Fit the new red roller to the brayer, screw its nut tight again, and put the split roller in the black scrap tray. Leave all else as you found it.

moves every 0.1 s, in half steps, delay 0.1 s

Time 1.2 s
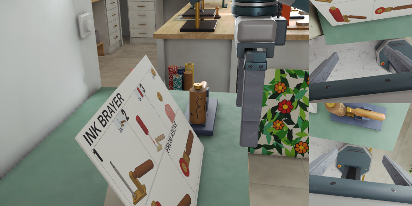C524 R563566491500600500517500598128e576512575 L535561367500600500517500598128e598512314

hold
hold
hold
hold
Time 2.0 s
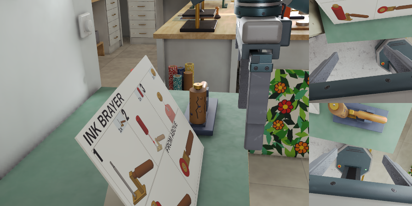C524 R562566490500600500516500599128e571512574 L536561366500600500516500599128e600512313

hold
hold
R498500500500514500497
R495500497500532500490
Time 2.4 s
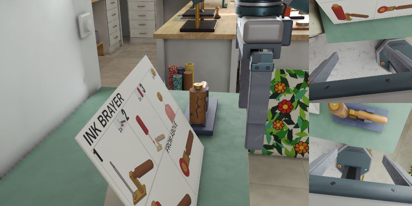C524 R562566490500600500517500599126e571512574 L536561366500600500516500599128e600512313

R487502493500564500500
R480504489500590500491
R472506486500612502500e503472486
R471508483500622502492e504466482
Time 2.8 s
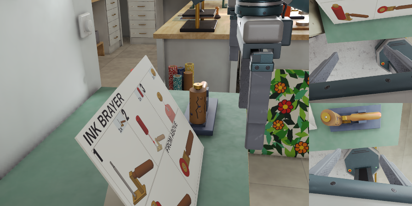C524 R560567489500600500550499586109e571511572 L536561366500600500516500599128e600512313

R469508481500628502500e503464478
R469508481500632502491e503464476
R467506483500632502500
R469506483500632500492
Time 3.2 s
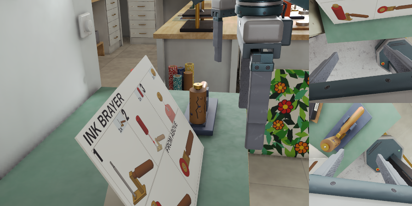C524 R554568486500600501595500532092e572505569 L536561366500600500516500599128e600512313

R469506483500632500500
R469508483500632502492
R469508483500632502500e502468470
R467508483500632502491e505464468
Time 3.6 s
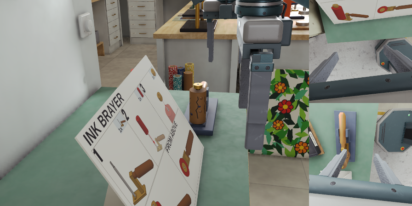C524 R549570483501600501591500460076e572500565 L536561366500600500516500599128e600512313

R467506483500632502500
R469506483500632502492
R469506483500632502500
R469508483500632502493
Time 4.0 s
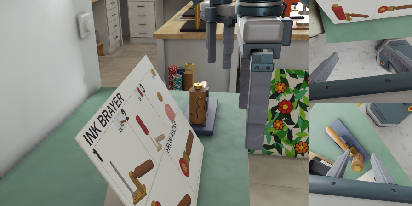C524 R543571480501600500540500408059e573494559 L536561366500600500516500599128e600512313

R469508483500632500500e503468456
R467508483500632500500
R469508481500632500500
R469508483500632502500
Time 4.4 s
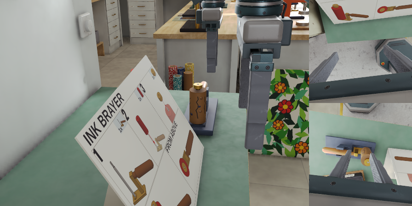C524 R538573477501600500468500405052e574489553 L536561366500600500516500599128e600512313

R469508483502632502500
R469508483502632502497
R469508483500628500497
R470508485500620500500
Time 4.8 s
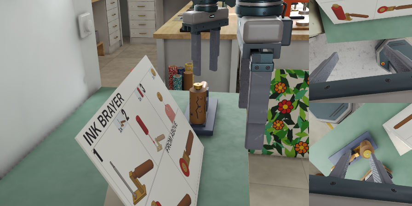C524 R533575474500600500412501452049e575484545 L536561366500600500516500599128e600512313

R476506489500598500500
R483504492500572502500
R491502496500542502500
hold
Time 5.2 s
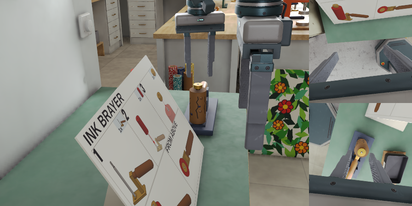C524 R528576471501600500400501503049e575481538 L536561366500600500516500599128e600512313

R502500500500508500500
hold
hold
hold
R502504502
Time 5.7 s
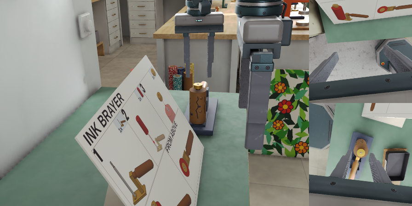C524 R528576471500600500400500509049e576480536 L536561366500600500516500599128e600512313

R502512502500500500494
R502526502
R502536502500500500496
R502538502
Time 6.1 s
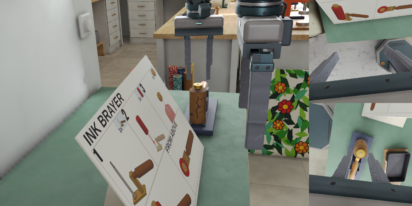C524 R528579471501600500400501509040e575481536 L536561366500600500516500599128e600512313

R502534502
R502524502
R503516503
R503508503
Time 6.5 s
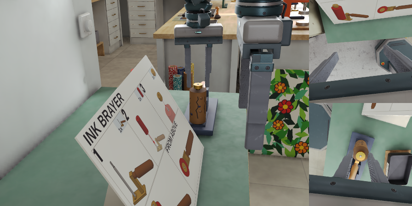C524 R528584471501600500400501509040e573484536 L536561366500600500516500599128e600512313

hold
hold
hold
R502498500500500502460
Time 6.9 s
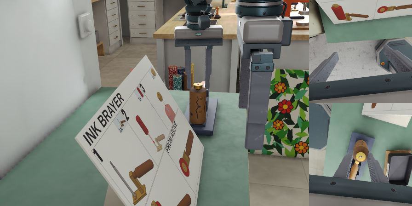C524 R528585472501600500400501509040e573484536 L536561366500600500516500599128e600512313

hold
hold
hold
R502498502500476500500
R502498502500432500500
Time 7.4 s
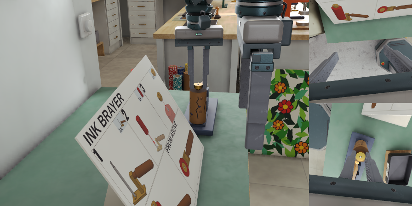C524 R528585471500600500400500509025e573484536 L536561366500600500516500599128e600512313

R502498502500392500500
R502498502500368500500
R502498502498360500500e478548528
R502498502498356500500
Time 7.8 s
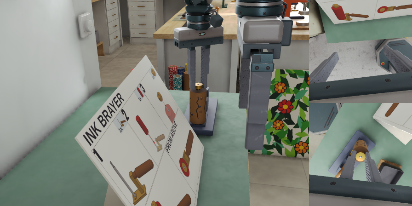C524 R528585471500600500407500463024e571488539 L536561366500600500516500599128e600512313

R503498503498356500500
R503498503500356500500
R503498503500356500500
R503498503500356500500
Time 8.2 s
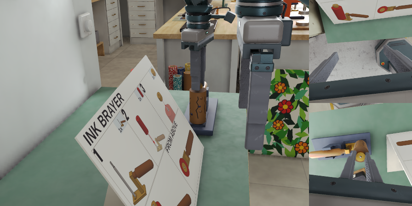C524 R528585471500600500462500407024e568496544 L536561366500600500516500599128e600512313

R503498503498356500500
R502498502500356500500e483542511
R502498502500356500500
R502498500500356500500
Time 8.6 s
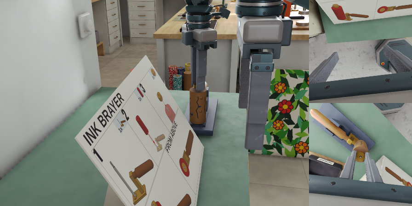C524 R528585472500600500541500409024e565503547 L536561366500600500516500599128e600512313

R502498502500356500500
R502498502500356500500
R502500502500356500500e489534502
R503500503500356500500
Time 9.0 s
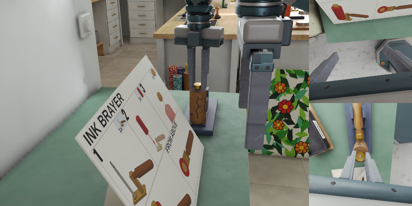C524 R528585471500600500594500466024e563509549 L536561366500600500516500599128e600512313

R504500501500356500500
R503500503500356500500
R502500502500356500500
R502500502500356500500e492528498
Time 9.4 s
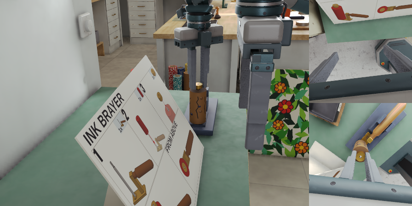C524 R528585471500600500590500544024e562514550 L536561366500600500516500599128e600512313

R502500502500356500500
R504500501500356500500
R504500501500356500500
R504500501500356500500
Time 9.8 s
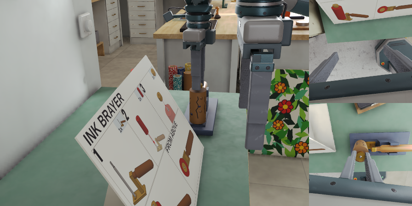C524 R528585471500600500530500595024e561518550 L536561366500600500516500599128e600512313

R504500501500356500500
R503500503500356500500e495520497
R502500502500380500500
R502500502500422500500
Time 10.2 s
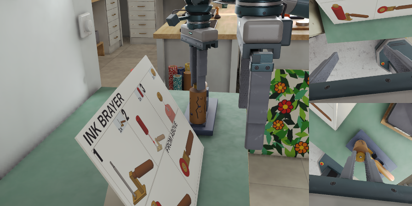C524 R528585471500600500452500588024e560523550 L536561366500600500516500599128e600512313

hold
hold
hold
hold
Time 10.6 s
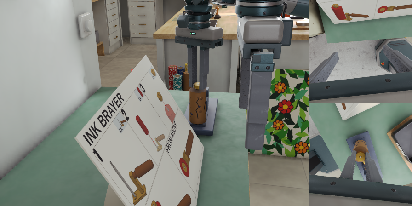C524 R528585471500600500426500567024e560523550 L536561366500600500516500599128e600512313

R504500501500546500510
R504500501500592500509
R502498500500630500500
R502496500500642500500
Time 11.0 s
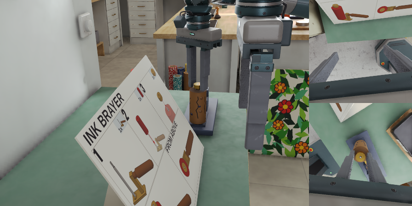C524 R528585472500600500440500580034e560523550 L536561366500600500516500599128e600512313

R502498500500646500500e505476497
R503498503500646500500
R503498503500648500500
R503498503500648500500
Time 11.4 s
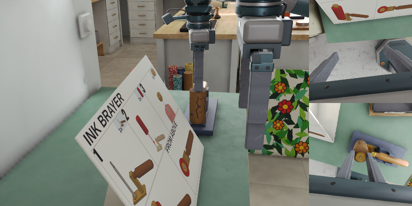C524 R528585471500600500515500599033e560519550 L536561366500600500516500599128e600512313

R502498502500648500500
R502496500500646500500e506470491
R502498500500646500500
R502498500500646500500
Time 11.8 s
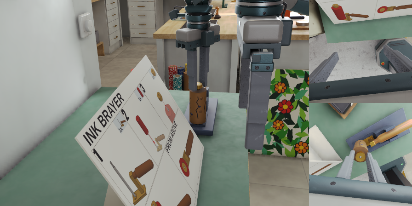C524 R528585472500600500583500556033e561515550 L536561366500600500516500599128e600512313

R503498503500648500500
R502498502500648500500
R502498502500648500500e509466488
R502498500500646500500
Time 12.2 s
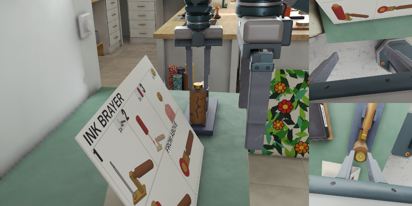C524 R528585472500600500597500477033e563510549 L536561366500600500516500599128e600512313

R502496502502646500500
R503498503500646500500
R503498503500648500500
R503498503500648500500e512460482
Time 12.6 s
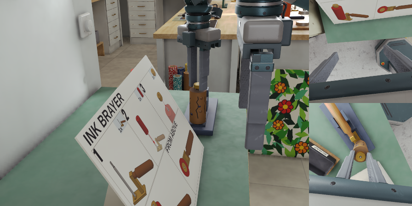C524 R528585471501600500550500413033e565504547 L536561366500600500516500599128e600512313

R502496500500646500500
R502498500502646500500
R502498500502646500500
R502498502502648500500
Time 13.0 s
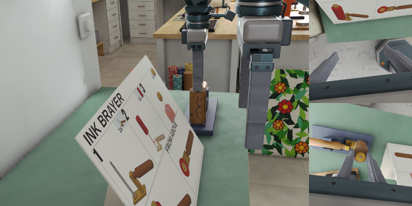C524 R528585471501600500470500405033e567497545 L536561366500600500516500599128e600512313

R502498502500648500500
R502496502500648500500e522452466
R503496503500646500500
R503496503500632500467
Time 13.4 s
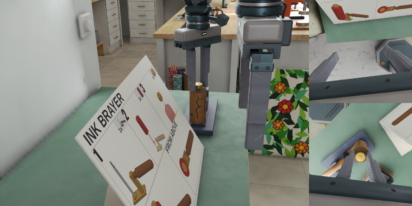C524 R528585471501600500410501457033e570490540 L536561366500600500516500599128e600512313

R504498501500556500500
R502498502500468500500
R502498502500398500500
R502498502500366500500
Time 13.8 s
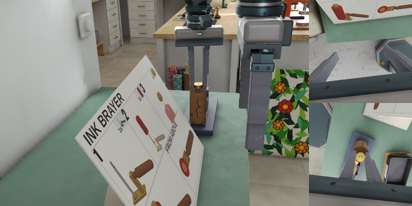C524 R528585471500600500400500499024e572485537 L536561366500600500516500599128e600512313

R502498502500356502500
R502498502500354502500
R502498502498354502500
R502498502498352500500
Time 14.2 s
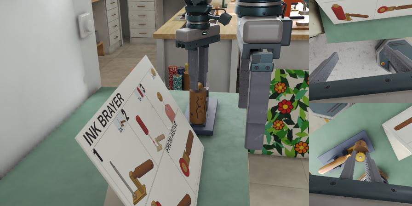C524 R528585471501600500429501430024e569493542 L536561366500600500516500599128e600512313

R502498500498352500500
R502498500498352500500e484544515
R504498501498354502500
R504498501498354500500
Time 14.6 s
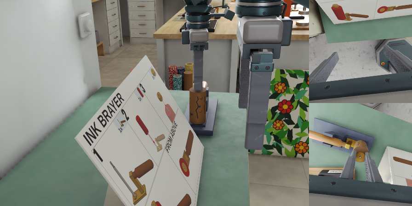C524 R528585472501600501503501400024e566501546 L536561366500600500516500599128e600512313

R504498501498354500500
R502498500498352500500
R502498500498352500500
R502498500498352500500e489536506
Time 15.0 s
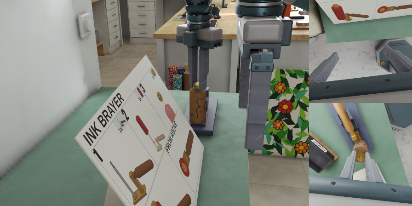C524 R528585472500600501575501434024e564507548 L536561366500600500516500599128e600512313

R504498501498354500500
R504498501498354500500
R504498501500354500500
R502498500500352498500
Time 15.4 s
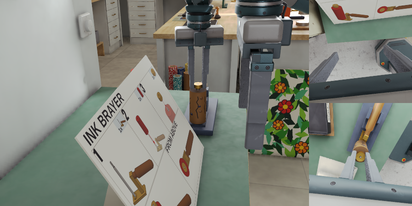C524 R528585472499600500599501510024e562512550 L536561366500600500516500599128e600512313

R502498500500352498500
R502498500500352498500e492528498
R504498501500354500500
R504498501500354500500
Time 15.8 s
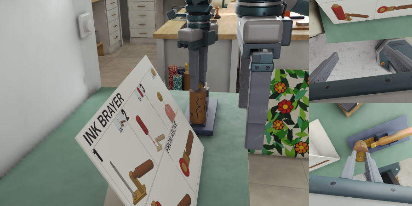C524 R528585472500600500560500580024e561517550 L536561366500600500516500599128e600512313

R504498501500352500500
R504498501500352500500
R502498502500352500500
R502498502500360500500e495518495
